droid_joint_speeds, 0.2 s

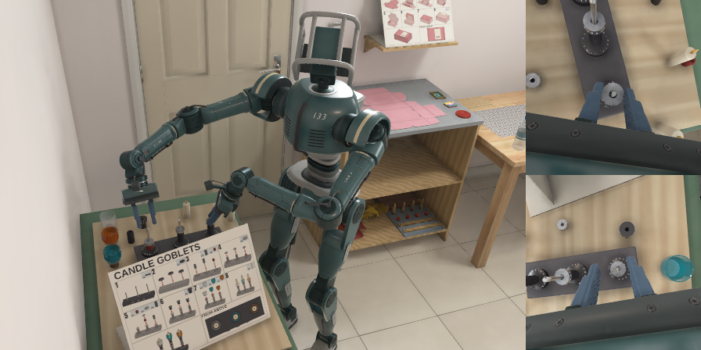R joints 80 27 -78 42 -77 72 -58, 664 -204 1023, 18 46 -87, 93 -37 -1, 38. L joints 64 11 -79 94 -129 69 30, 468 -108 978, 31 -41 -86, -78 -62 1, 30. Torso joints 484. Base. Camera 1420 933 2115, -63 -54 -56, -67 75 3

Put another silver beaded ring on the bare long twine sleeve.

[0.00, 0.00, 0.00, -0.01, 0.00, 0.00, -0.01, 0.66, -0.01, -0.01, -0.02, -0.02, -0.02, -0.01, 0.00, 0.59, 0.000, 0.000, 0.000, 0.00]
